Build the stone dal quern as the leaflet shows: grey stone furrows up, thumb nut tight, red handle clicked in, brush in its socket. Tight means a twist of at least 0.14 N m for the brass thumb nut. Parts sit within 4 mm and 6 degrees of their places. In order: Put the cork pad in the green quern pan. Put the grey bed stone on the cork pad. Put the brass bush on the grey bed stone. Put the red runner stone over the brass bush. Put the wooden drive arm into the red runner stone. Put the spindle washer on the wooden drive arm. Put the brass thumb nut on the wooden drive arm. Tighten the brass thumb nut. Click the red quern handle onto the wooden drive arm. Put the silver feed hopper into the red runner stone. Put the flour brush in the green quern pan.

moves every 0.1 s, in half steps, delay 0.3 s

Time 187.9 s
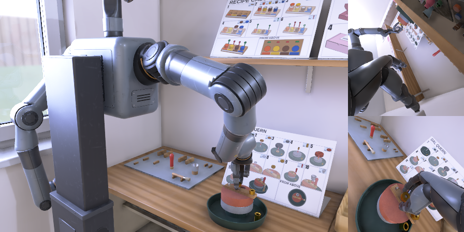C513 R560621487499600500530501595026t517526624i525568625m506569625r487540566e536520394 L408624540532467589411522541096t517513622i529394623m506393625r482393621e370557490

R500500500500554500500t501503499i500496499m500497499
R502500500500582500500t501506498i500494499m500496499r500500497e383616491
R502500500500594500500t501506498m500496499
R500500502500596500500t501507498i499493498m500497499r500500497
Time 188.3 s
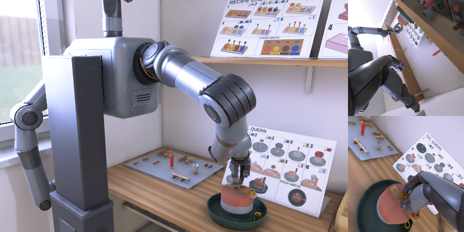C513 R560621487500600500551500586022t517530624i525567625m506569624r487540567e525531391 L408624540532467589411522541096t517513622i529394623m506393625r482393621e370557490

R502500502500596500500t501509498i499492498m500497499r500500497e406610564
R504502499498594500500t501510497i499491498m500496499r500500497
R504502499498594500500t501512497i499491498m500496499r500500497
R502500500498596500500t502514496r500500497e457580607
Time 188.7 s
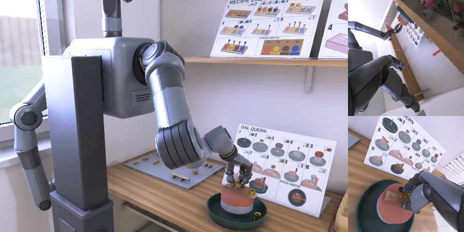C513 R560620488499600501595500530019t517530623i525566625m506567624r487540563e501557399 L408624540532467589411522541096t517513622i529394623m506393625r482393621e370557490

R502500500498596500500
R502502500498588500500r500501498e489550603
R502500498498554500500r500501498
hold
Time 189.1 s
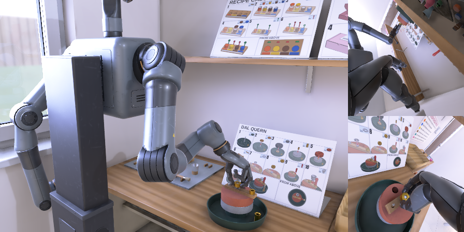C513 R560620489500600501591501459019t516530623i525565625m506565624r487540559e490574421 L408624540532467589411522541096t517513622i529394623m506393625r482393621e370557489

R500500498498502500500t502512497i499493498m500498499r500501499
Rt502514496m500497499
Ri499492498r500501499
Rt502511497i500494498
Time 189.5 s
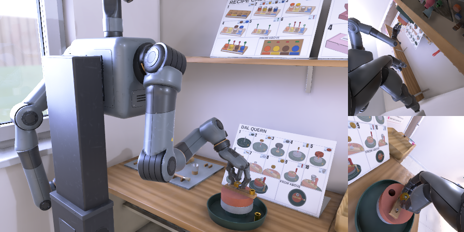C513 R560620489500600500579500438019t516530623i525565625m506566624r487541557e490578430 L408624540532467589411522541096t517513622i529394623m506393625r482393621e370557490

R501500496t501504499i500498499m500499499
R501500494498494502500t500499500i500501500m500501500r500499501
R501500494498482502500t500499500i500501500m500502500
R501502496500466500500t500499500i500502500m500503500e511482452
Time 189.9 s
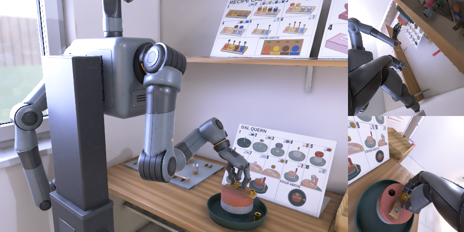C513 R561620489500600500579500438019t516530623i525565625m506566623r487542556e490578430 L408624540532467589411522541096t517513622i529394623m506393625r482393621e370557490

R501502496502434500500t500499500i500503500m500503500
R499500496502402500500t499499499i500503500e533432380
R497500496500388500500t499499499m500500501
R496500499500386502500m500499500e566392383
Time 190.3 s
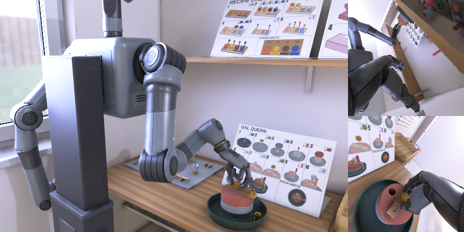C513 R561621488500600499593500462026t517526624i525568625m506568623r487541557e493573419 L408624540532467589411522541096t517513622i529394623m506393625r482393621e370557490

R496498501502386502500t500499500i500501500r500500501
R496498501502384502500r500499504e606362426
R496498501502386502500m500500501r500499505
R496498501502394502500
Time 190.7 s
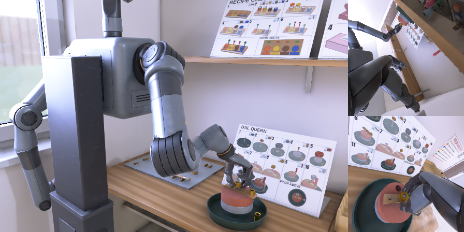C513 R560621487500600499590501543028t516525623i526570625m506568624r487541558e506552395 L408624540533467589411522541096t517513622i529394623m506393625r482393621e370557490

R498498500502432502500r500500501e584410510
R500498500
hold
Rm500501500r500500502
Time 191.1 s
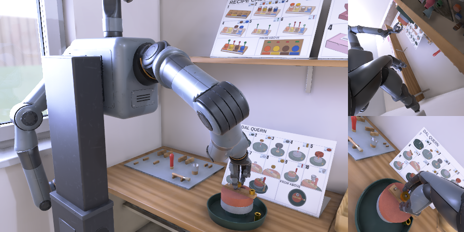C513 R560621487500600499540501592029t516524623i526570625m506569625r487540562e530526392 L408624540533467589411522541096t517513622i529394623m506393625r482393621e370557490

hold
R500500500
Rt501504501i499494500r500500503
R498498502502500500500
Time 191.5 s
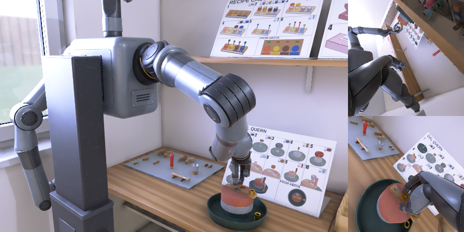C513 R560621487500600499539501592029t516524623i526570625m506570625r487540564e531525392 L408624540532467589411522541096t517513622i529394623m506393625r482393621e370557490

R498498502502508500500t501504500i500499500
R498500500500520500500t500505500
R498500500500542500500t500505500e438560491
R500500500500572500500
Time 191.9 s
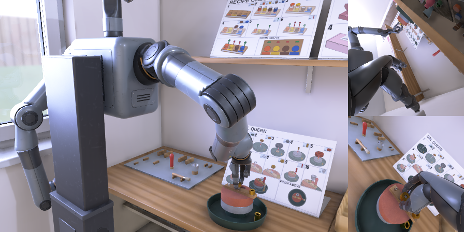C513 R560620487500600500541500591024t517528624i525567625m506570625r487540566e529527391 L408624540532467589411522541096t517513622i529394623m506393625r482393621e370557490

R500500502500596500500t501504498i500496499m500498499e374628525
R500500502500608500500t501509497i499492498m500495498r500500497
R503500504498612500500t502514495i499489497m500492498
R503500504498612500500r500500497e423610608
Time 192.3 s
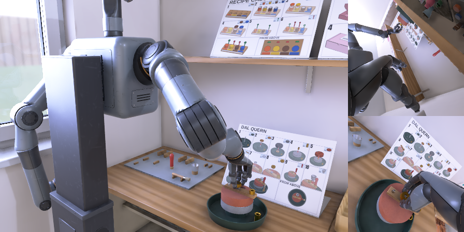C513 R560621487499600501580500561022t516531624i526569625m506569624r487540567e509546392 L408624540532467589411522541096t517513622i529394623m506393625r482393621e370557490

R503500504498612498500t502514496m500496499r500500497
R504500501498614500500m500497499r500500497e463580633
R502500502498600500500t503515495m500498499r500500497e491556617
R502500502498556500500
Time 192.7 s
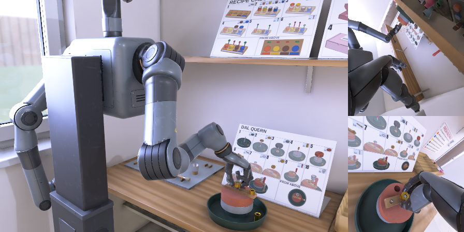C513 R560621488499600501598501481019t516530623i525567624m506565623r487540563e491570414 L408624540532467589411522541096t517513622i529394623m506393625r482393621e370557490

R502498500498518500500r500501497
hold
hold
R504498499500498498500t502510498i500494499m500498500
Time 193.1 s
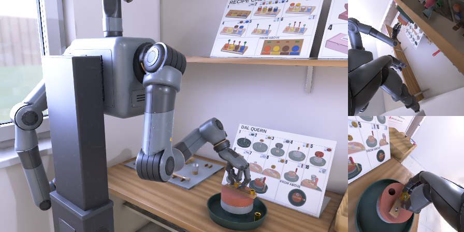C513 R560621489499600501579501439019t516531623i525567624m506565623r487541559e489577430 L408624540532467589411522541096t517513622i529394623m506393625r482393621e370557490

R506498499500494498500t500502500i500499500m500499500r500500501
R506498497500484498500t500499500i500501500m500501500
R504500497500468498500i500502500m500502500
R504500497500434500500t500500499i500503500m500503500e522462416
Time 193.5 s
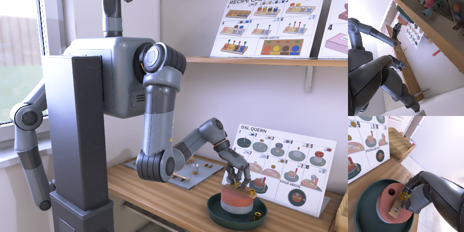C513 R560620488500600500580500440020t515529624i525567625m506565624r487541558e489577429 L408624540532467589411522541096t517513622i529394623m506393625r482393621e370557490

R502500498498402500500t500500499
R499500496500388500500i500501500m500500499e550412373
R497500496502386500500m500499500
R498498498502386500500i500499500e586380400
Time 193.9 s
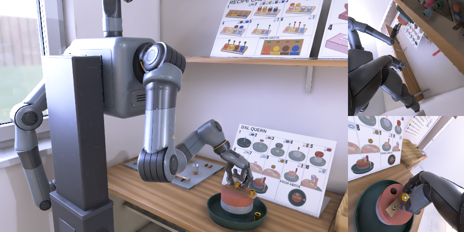C513 R561620488500600499598500482027t516526623i526570625m506568624r487541559e494570413 L408624540532467589411522541096t517513622i529394623m506393625r482393621e370557490

R498498500500386500500
R498498502500390500500t500498501m500501501r500499504e631356458
R498498500500396502500e632360492
R500498498500432502500t501498500m500501500r500499504
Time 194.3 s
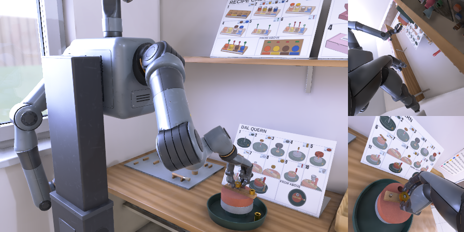C513 R560621487501600499578500562025t516527623i526569625m506567624r487541559e512545392 L408624540532467589411522541096t517513622i529394623m506393625r482393621e370557490

R500496500502474502500t501499500m500501500r500500502
R498498500
Ri500501500r500500502
Rt500502500i500498500m500498500r500500503
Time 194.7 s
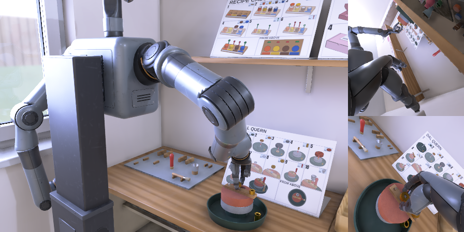C513 R560621487501600499539500592027t516525623i526569625m506568624r487540563e530526392 L409624540532467589411522541096t517513622i529394623m506393625r482393621e370557490

R500500502t500505500i500495500m500496500
R498500502500504502500m500495500
R498500500500516502500t500504500i500499500m500501500
R498500498500530500500t501500500i500498500m500499500
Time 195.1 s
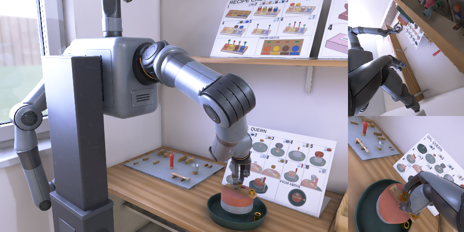C513 R560620487500600500538500592025t516526623i525567625m506567624r487540566e531526392 L408624540532467589411522541096t517513622i529394623m506393625r482393621e370557490

R498500498500560500500t501505499i500496499m500497499r500500499e416582492
R498502500500590500500t501510497i499493498m500494498r500500497e384618511
R500502500500606500500t501511497i499493498m500493498
R502502500500612500500t501512497i499492498m500493498r500500497e387628571
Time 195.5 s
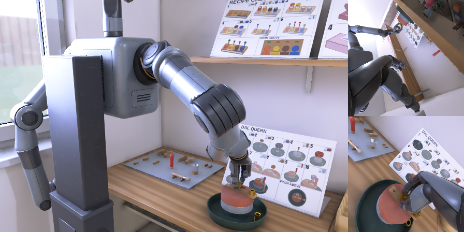C513 R560620488499600500561500579021t517529623i525566625m506567625r487540566e520536390 L408624540532467589411522541096t517513622i529394623m506393625r482393621e370557490

R502502500498612498500t501513496i499491497m500492497r500500497
R502502500498612500500r500500497
R502502500498612500500m500494498r500500497e454586628
R502500498498608500500i499492498r500500497e480566626
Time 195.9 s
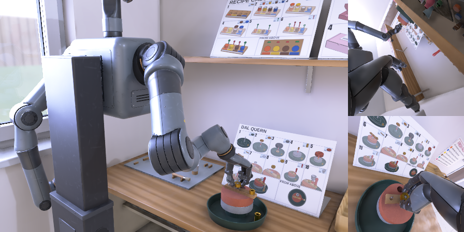C513 R560620488500600501600500510019t517530623i525565625m506565624r487540562e496563404 L408624540532467589411522541096t517513622i529394623m506393625r482393621e370557489

R500500498498574500500e498538583
Rr500501498
R497500496498504502500
R497500496
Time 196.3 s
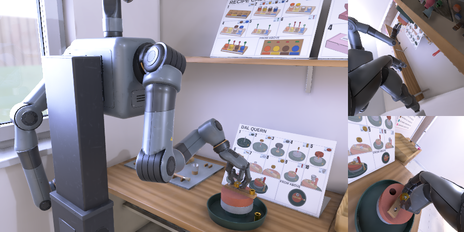C513 R561620489500600501580500440019t517530623i525565624m506565624r487540559e490577428 L408624540532467589411522541096t517513622i529394623m506393625r482393621e370557489

Rr500501499
Rt501512497i499493498m500495498
R499500496t500505499i500497499m500498499
R499500496498496500500t500499500i500501500m500501500r500499501
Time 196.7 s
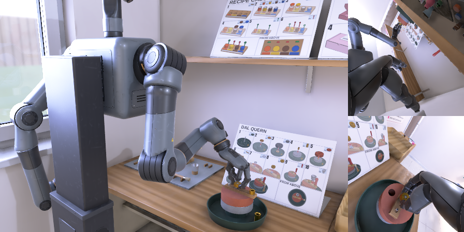C513 R560620489500600501579501438019t517530623i525565625m506565624r487541557e490578430 L408624540532467589411522541096t517513622i529394623m506393625r482393621e370557490

R499500496498486498500t500499500
R499502496500472500500t500499500i500502500m500502500
R499502496500440500500t500498500i500502500m500503500
R500500498500406500500i500503500e533436384
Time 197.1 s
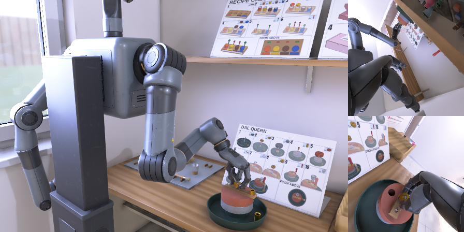C513 R561620488500600499581500442022t517528623i525566625m506566624r487541558e491577428 L408624540532467589411522541096t517513622i529394623m506393625r482393621e370557490

R499498496500390500500t500498500i500502500
R498498498502386502500e563396379
R496500501502384502500m500501500r500500503
R496498503502384502500r500499506e602368422
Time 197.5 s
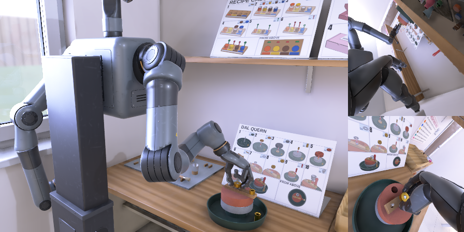C513 R560621488500600498600500498027t517526623i526569625m506569624r487541558e497565408 L408624540533467589411522541096t517513622i529394623m506393625r482393621e370557490

R496498503502388502500
R498498500502392502500
R500496500502422502500
R500496500502466502500r500500501
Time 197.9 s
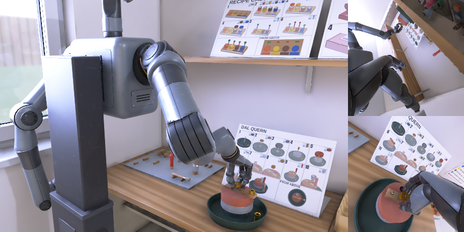C513 R560621487500600499568501573028t517525623i526570625m506569624r487540563e518539391 L408624540533467589411522541096t517513622i529394623m506393625r482393621e370557490

hold
Rr500500502
R498498500t500499500
hold
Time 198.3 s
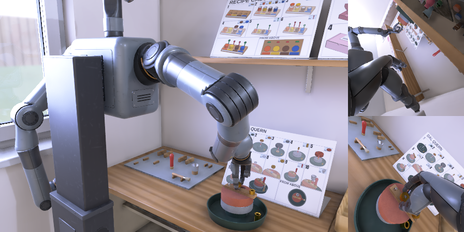C513 R560621487500600500539500592028t517525623i526570625m506570624r487540564e532525392 L408624540532467589411522541096t517513622i529394623m506393625r482393621e370557490

Rr500500501
R502500502
hold
hold
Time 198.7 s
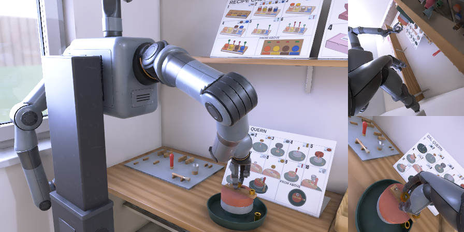C513 R560621487500600500539500592029t517524623i526570625m506570624r487540566e532525392 L408624540532467589411522541096t517513622i529394623m506393625r482393621e370557490

Rt500501500i500499500m500499500
R500500502500504498500t500504500i500495500m500495500
R500500502500516498500
R500500500500532500500t500504500i500495500m500495500
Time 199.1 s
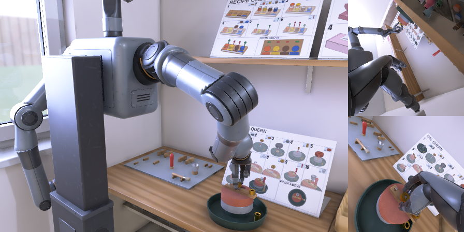C513 R560621487500600500539500592029t517524623i526569625m506570624r487540566e532525392 L408624540532467589411522541096t517513622i529394623m506393625r482393621e370557490

R498500500500564500500t500504500i500499500m500495500e414586493
R498500500500592500500t500501499i500498499m500499499
R500500500500606500500t501507498i500495498m500497498r500501498
R500500500500612500500t501512497i499492498m500494497r500500497e391628573
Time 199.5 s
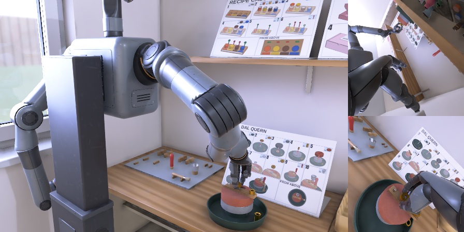C513 R560621488500600500562500578021t517528624i525566625m506565625r487540566e521536391 L408624540532467589411522541096t517513622i529394623m506393625r482393621e370557490

R500500500500614498500t501514497i499491498m500493498r500500497
R500500500498614498500i499490498m500493498r500500497
R500500500498612500500t501514496r500500497e455586630
R500500500500606500500r500500497e482564624
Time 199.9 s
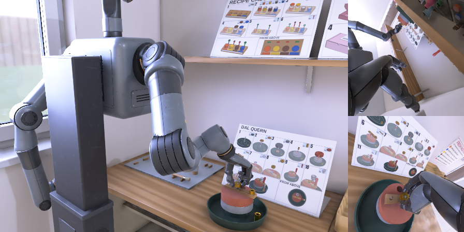C513 R560621488500600501600500507019t517529623i525565625m506564624r487540564e497563405 L408624540532467589411522541096t517513622i529394623m506393625r482393621e370557489

R498500500498568500500r500500497
R498500500498526500500
Rt502513496m500493497r500501497
hold
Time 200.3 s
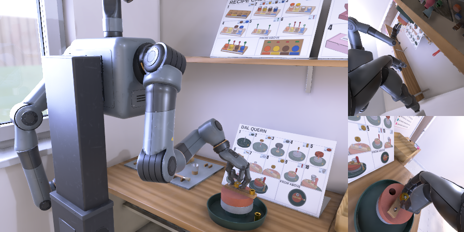C513 R560621489500600500580500440018t516530623i525565625m506564624r487540560e490577428 L408624540532467589411522541096t517513622i529394623m506393625r482393621e370557490

Rt502511497i499492498m500495498
Rt500504499i500497499m500498499r500500501
R500500498498494502500t499500500i500501500m500501500r500499502e508496489
R500500498500482502500t499499500i500501500m500501500
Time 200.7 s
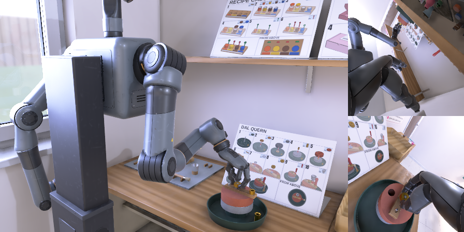C513 R560621488500600500579500438018t517529623i525565625m506564624r487541557e490578430 L408624540532467589411522541096t517513622i529394623m506393625r482393621e370557490

R500500498500468500500t499498500i500502500m500502500
R502500498500438500500t500498500i500502500m500503500
R502500498500406500500t500497500i500503500m500504500e534436386
R500500498502390500500t500497500
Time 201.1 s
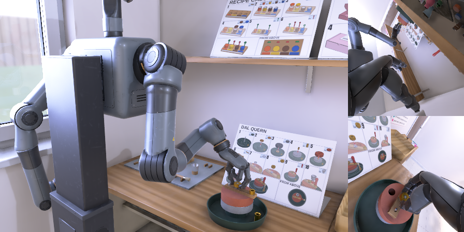C513 R560621488500600500586500449023t516527623i525567625m506565624r487540559e492576425 L408624540532467589411522541096t517513622i529394623m506393625r482393621e370557490

R500500498502388502500t500498500i500502500e564394385
R500498500502388502500r500500504
R500498502502386500500r500500505e606368428
R498498502502388500500i500500499r500500505
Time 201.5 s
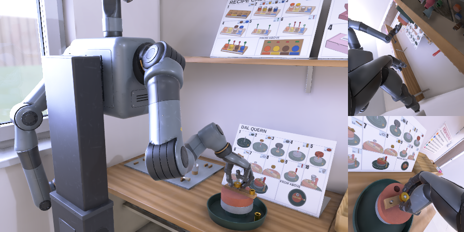C513 R560621488500600499598501522029t516524623i526570625m506569624r487540559e502559401 L408624540532467589411522541096t517513622i529394623m506393625r482393621e370557490

R500498500502394502500r500500504e630360493
R502496500502428502500
R502496502502472502500e536462509
hold
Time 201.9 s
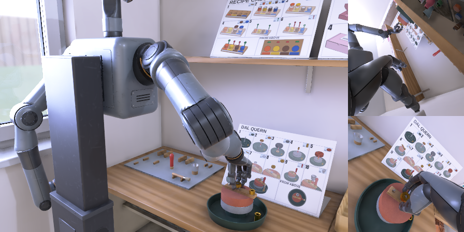C513 R560621487500600499549501587029t517524623i526570624m506569624r487540565e527530391 L408624540532467589411522541096t517513622i529394623m506393625r482393621e370557490

Ri500499500
hold
hold
R504500499t500504500i500497500m500496500
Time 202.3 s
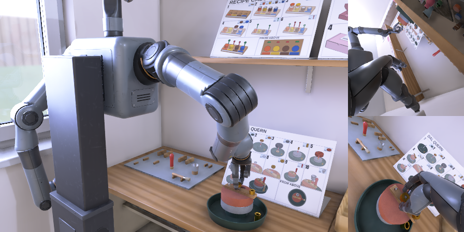C513 R560621488500600500538500592029t516524623i526570624m506569624r487540566e531525392 L408624540532467589411522541096t517513622i529394623m506393625r482393621e370557490

R502500500500504500500i500496500m500495500
R500500500500516498500t500504500m500495500
R498500500500532498500t500504500i500501500m500495500
R500500500500562500500t501500500i500501500m500499500e414586493
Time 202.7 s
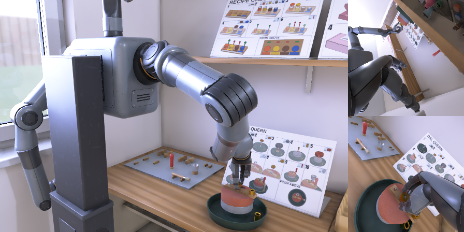C513 R560621487499600500539500592024t517526623i525567624m506566625r487540566e531526392 L408624540532467589411522541096t517513622i529394623m506393625r482393621e370557490

R500500500500588500500t501505499i500497500m500498499r500500499
R500500500500604500500t502511497i499494499m500495497r500500497e375630541
R498500502500610500500t501515496i499492498m500493497
R501500504500612498500t502513496m500495498r500500497
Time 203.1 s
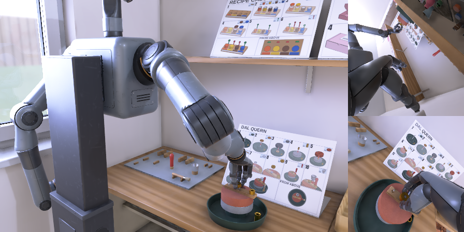C513 R561621487499600500575500567021t517528623i525567625m506564625r487540566e513544392 L408624540532467589411522541096t517513622i529394623m506393625r482393621e370557490

R503500506498614498500t502514496i499491498m500495499r500500497e435602619
R505500505498614500500r500500497
R505500505498610500500m500496499r500500497e481570630
R503500504498574498500r500500497
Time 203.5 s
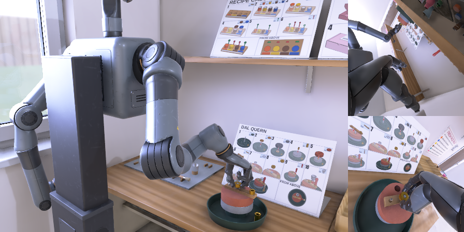C513 R560621488499600500599501489018t516529623i525566624m506561623r487540562e492568411 L408624540532467589411522541096t517513622i529394623m506393625r482393621e370557490

R503500504498530498500
hold
Rt505515496r500501499
Rt504513497i500494499m500497499
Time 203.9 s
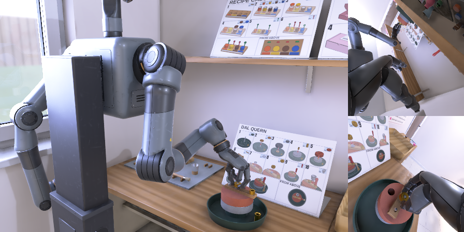C513 R560621488500600500579500439018t515529623i525565625m506561624r487540559e489578430 L408624540532467589411522541096t517513622i529394623m506393625r482393621e370557490

R507498503502498500500t501505499i500497499m500499499
R507498505502496500500t499500500i500500499m500501500r500499501
R507498505502486500500t499499500i500501500m500501500
R505498505500472500500t500499500i500502500m500502500e515486463
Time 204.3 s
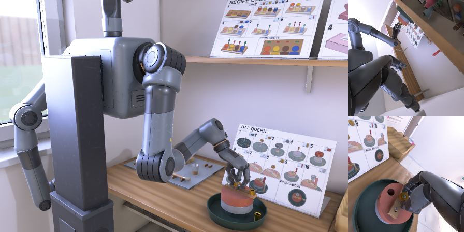C513 R560621488500600500579500439018t515529623i525566625m506561624r487541558e489578430 L408624540532467589411522541096t517513622i529394623m506393625r482393621e370557490

R505500503500440498500t501498500i500503501m500502500
R502500502500406498500t501497500i500503500m500503500
R500500498500390500500e546418372
R497498496502388500500t500499499m500501500
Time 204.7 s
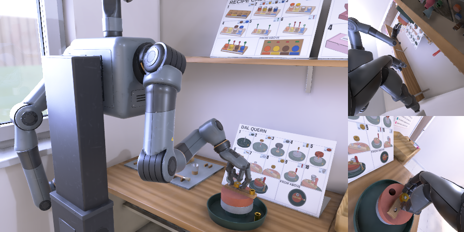C513 R561621489500600500591500459024t514525624i525568625m506565624r487540559e492574421 L408624540532467589411522541096t517513622i529394623m506393625r482393621e370557490

R500498498502386500500e582384397
R500498500502386500500t501501500m500502500r500500503
R498498502502388502500m500503500r500500505e626358451
R498500500500392502500r500500505
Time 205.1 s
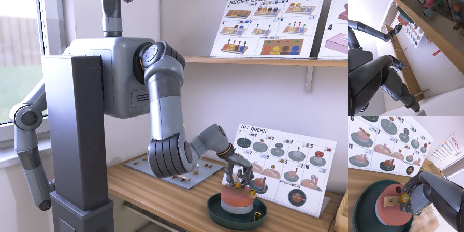C513 R561621488501600499591500540028t515523623i526570625m506566624r487540559e505554397 L408624540532467589411522541096t517513622i529394623m506393625r482393621e370557490

R502498500500424500500t501500500r500500505e596400506
R504496499502468500500
hold
hold
